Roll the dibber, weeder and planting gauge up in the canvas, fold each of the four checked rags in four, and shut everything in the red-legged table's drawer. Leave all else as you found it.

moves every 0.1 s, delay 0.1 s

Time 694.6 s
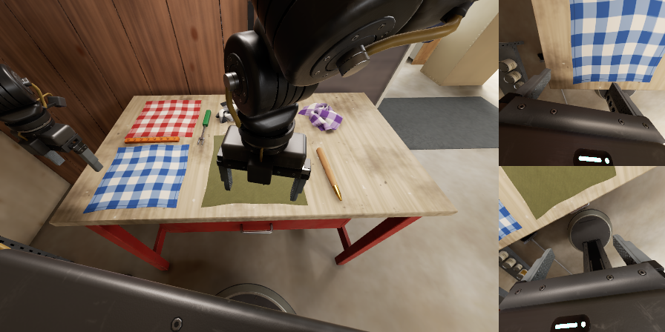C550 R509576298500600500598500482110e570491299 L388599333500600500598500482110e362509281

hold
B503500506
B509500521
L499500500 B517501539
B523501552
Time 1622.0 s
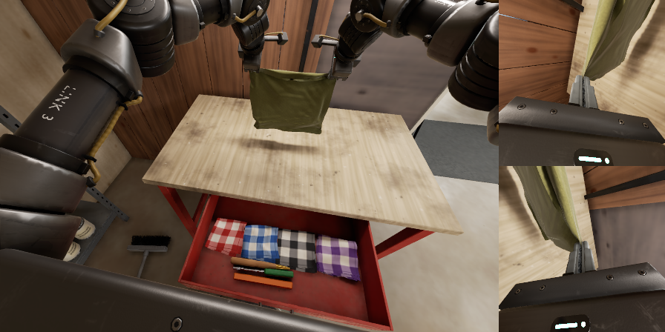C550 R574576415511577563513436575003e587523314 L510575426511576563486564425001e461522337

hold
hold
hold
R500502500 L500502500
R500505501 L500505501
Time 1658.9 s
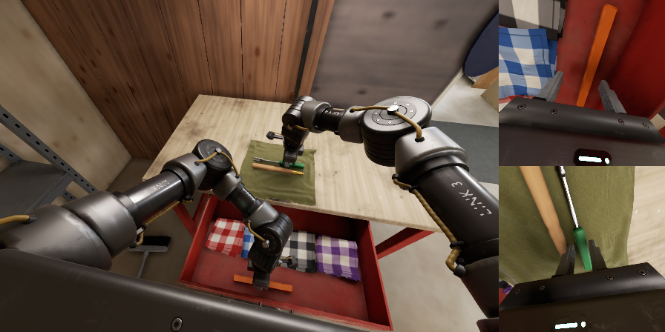C550 R545650382505597523521476595026e573556320 L513687283499600494484494402067e477591327

R523490483497500501500 L496504500
R528492480497499501506e535485496 L497504500e498502500
R531494477497499500500 L498504500e499501500
R532494476496499500500 L498504500
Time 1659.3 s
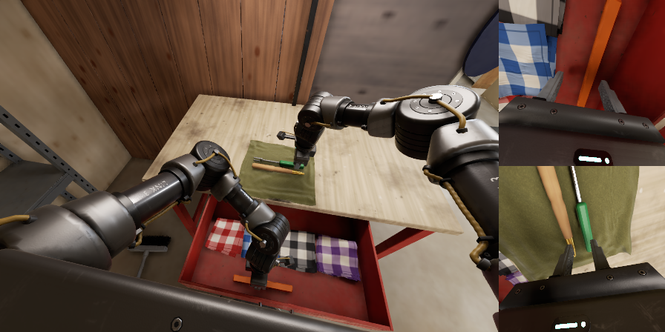C550 R555646374504598520520480596032e588550318 L512689283498600494484493402067e476592327

R531494476496500501500 L498504500
R531494476496500501504 L498504500e493508499
R529495476496499501500 L499505500
R526496476496499500500 L499506500
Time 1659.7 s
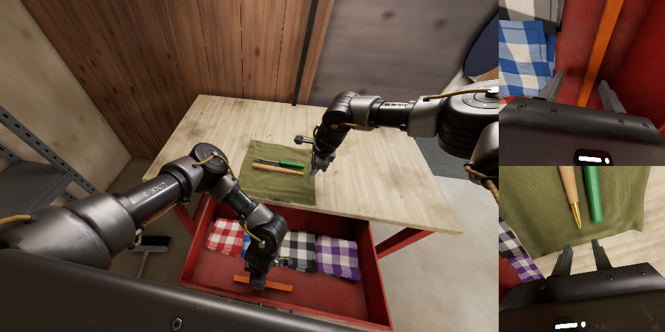C550 R568644364502599515519485597036e602547314 L511691283499600494484493402067e474594327

R522496476496499500500 L499507500
R518498477497499500504 L499507500
R516498479497499500500 L500507500
R513499482497499500500 L500506500
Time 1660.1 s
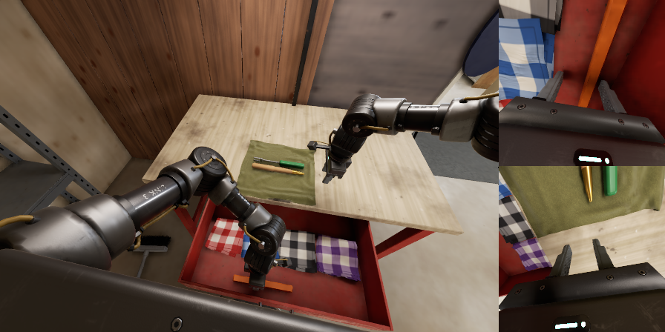C550 R576643355502599511518489598040e612545309 L511694283498600494484493402067e473596326

R509499487 L500504499
R505499492 L500503499
R502499497499500500500 L500501500
hold
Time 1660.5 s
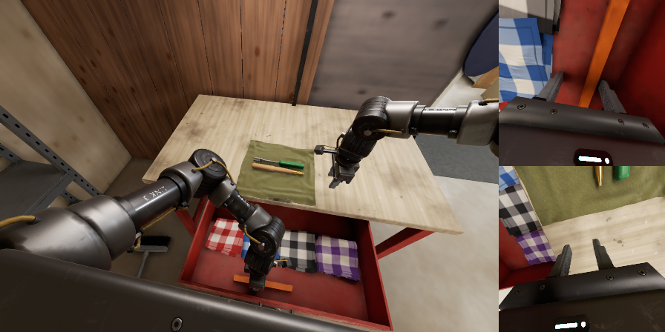C550 R579642351502600509518491598040e616544307 L511695283498600494484493402067e473597325

R500500500
hold
hold
L500500500500500500493
hold
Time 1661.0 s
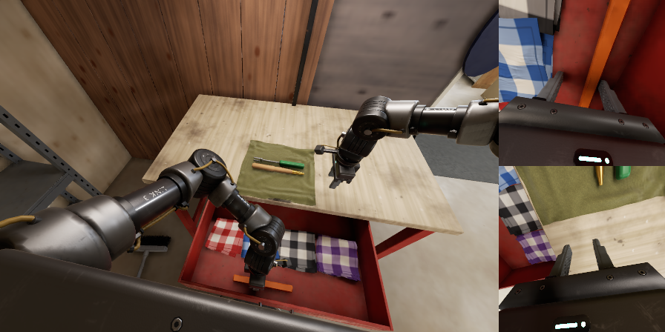C550 R579642351502600508518492598040e616544307 L511695283498600494484493402067e473597325

hold
hold
L500500500500500500492
hold
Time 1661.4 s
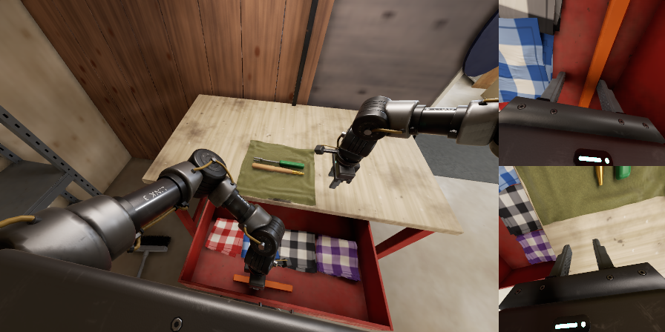C550 R579642351502600508518492598040e616544307 L511695283498600494484493402052e473597325

hold
hold
L500500499500500500492
hold
hold
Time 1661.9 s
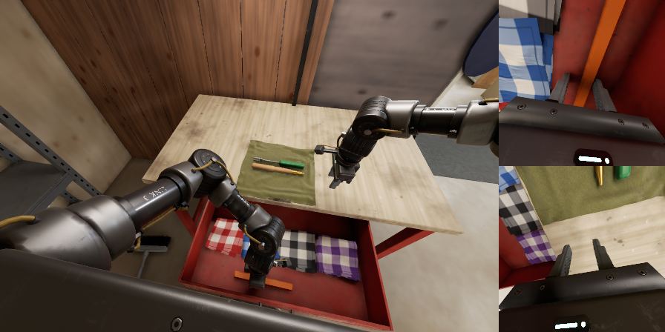C550 R579642351502600508518492598040e616544307 L511695283498600494484493402044e473597325

hold
L500500500500500500492
hold
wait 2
L500500500500500500492
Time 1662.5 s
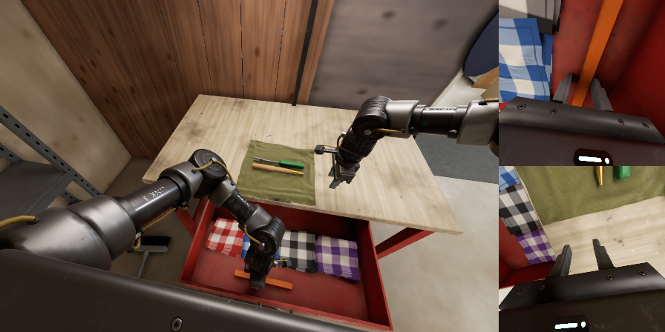C550 R579642351502600508518492598040e616544307 L511695283498600494484493402036e473597325

hold
hold
hold
L499500500500500500472
hold
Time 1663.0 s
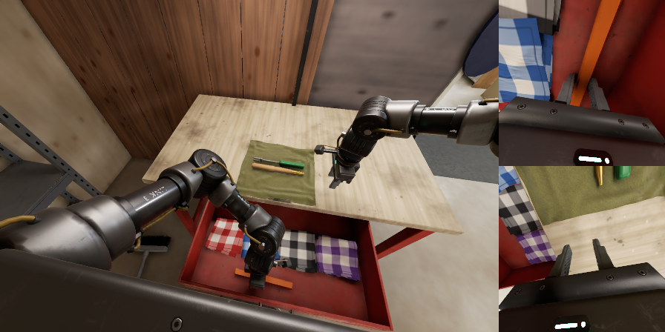C550 R579642351502600508518492598040e616544307 L511695283498600494484493402023e473597325

hold
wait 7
L500499500
L501497501
L501493501
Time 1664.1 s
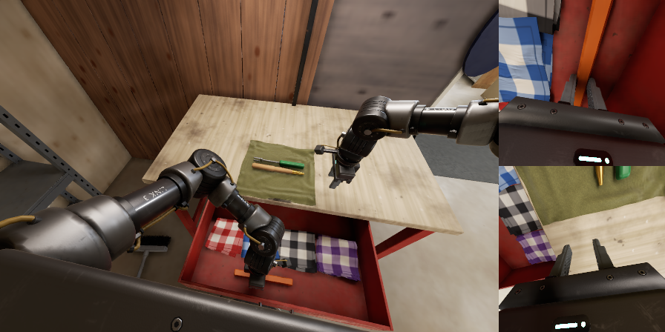C550 R579642351502600508518492598040e616544307 L511695283498600494484493402021e473597325

L500490501
L500488501
L500487502
L500487503
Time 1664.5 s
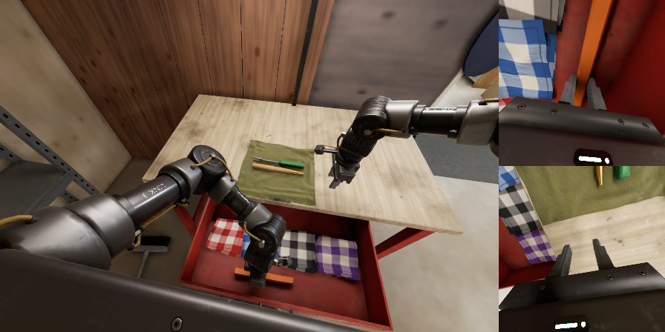C550 R579642351502600508518492598040e616544307 L511690283498600494484493402021e473594327

L500489502
L501492501
L501495501
hold
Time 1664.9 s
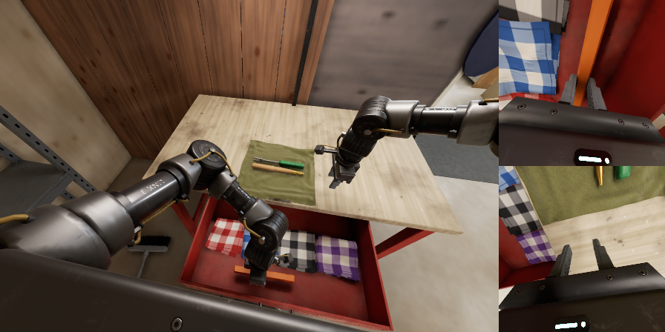C550 R579642351502600508518492598040e616544307 L511687284498600494484493402021e474591328

L500499500
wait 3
L500497501
L500494502
L500489505
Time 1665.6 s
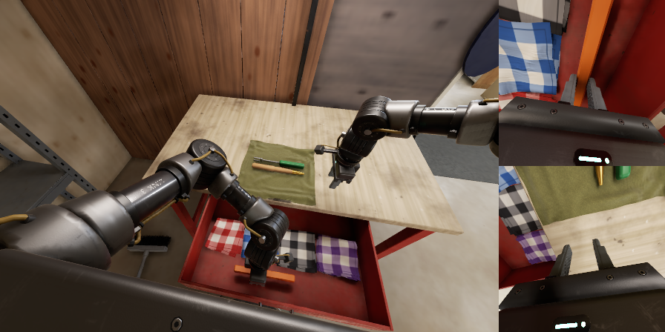C550 R579642351502600508518492598040e616544307 L511686285498600494484493402021e474590329

L501484507
L502479509e502480508
L502477510501500500500
L502475511
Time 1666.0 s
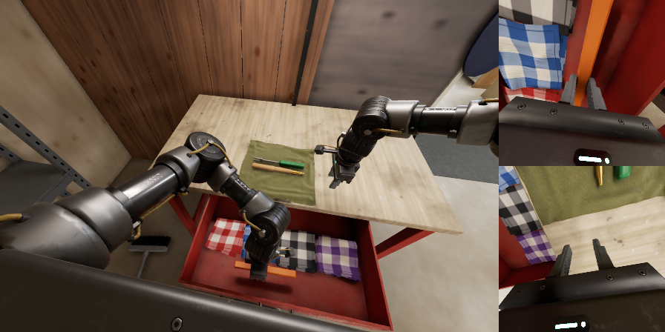C550 R579642351502600508518492598040e616544307 L512679287499600494484494402021e474583332

L503475514
L503476518501500500500
L503476522
L504477525
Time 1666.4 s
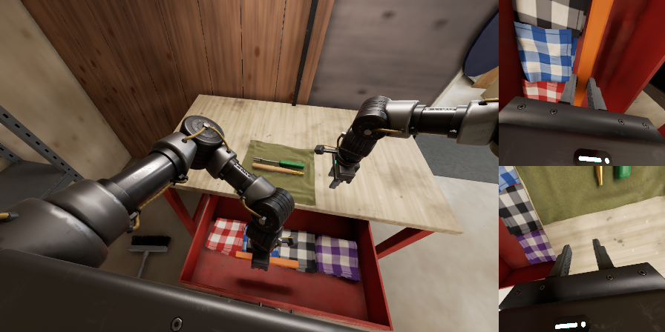C550 R579642351502600508518492598040e616544307 L513669294499600495484495401021e472574335

L505477528
L505478530
L505478531501501500500
L505478532e493474506
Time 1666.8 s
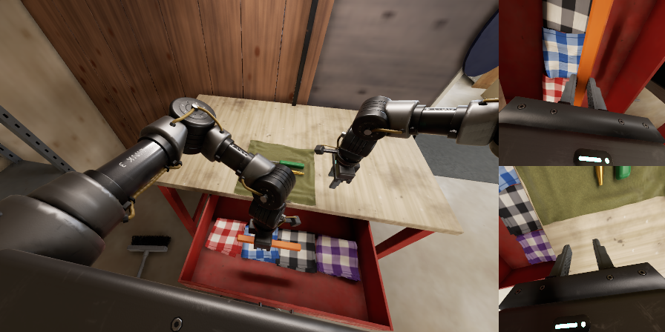C550 R579642351502600508518492598040e616544307 L515659306499600495484495401021e468565338

L505478532
L506479532
L506481532501501499500
L506484534
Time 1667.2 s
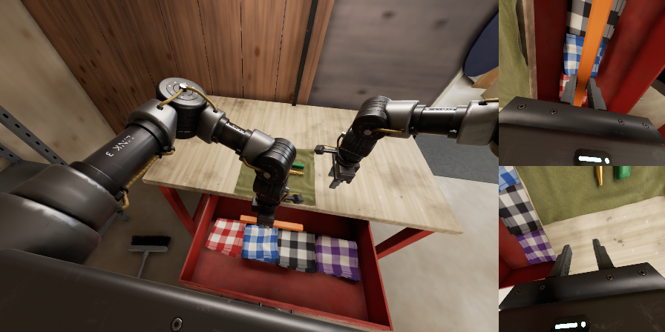C550 R579642351502600508518492598040e616544307 L517651319499600496483496402021e466556340

L506488535
L506492536
L507494538
L507496538500501500500
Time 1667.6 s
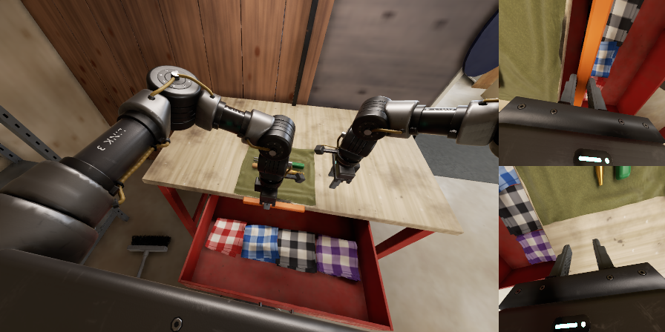C550 R579642351502600508518492598040e616544307 L519646334499600497482496402021e465552341

L507497537
L506497533e510493497
L505497528
L504497521
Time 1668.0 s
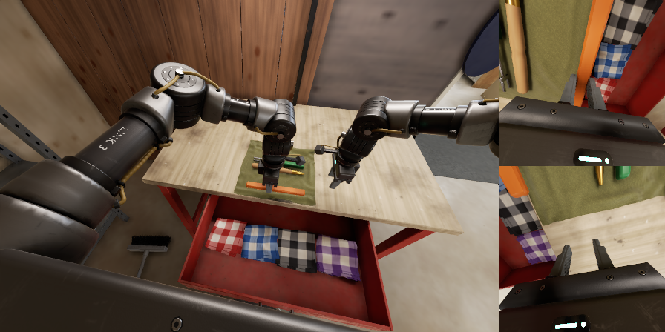C550 R579642351502600508518492598040e616544307 L522645348499600496481496402021e469550339

L502499513
L501499506501501500500
hold
hold
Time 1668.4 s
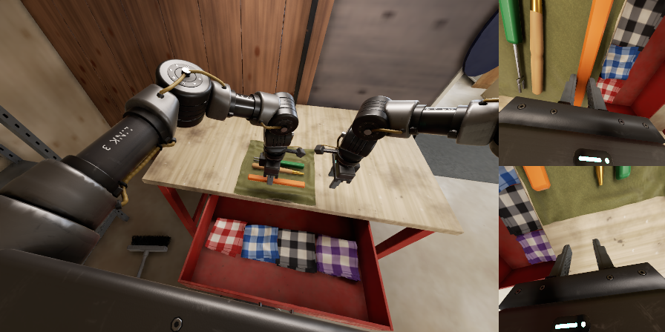C550 R579642351502600508518492598040e616544307 L523644353499600497480497402021e470550339

hold
L500500500
B504500500
B515500500
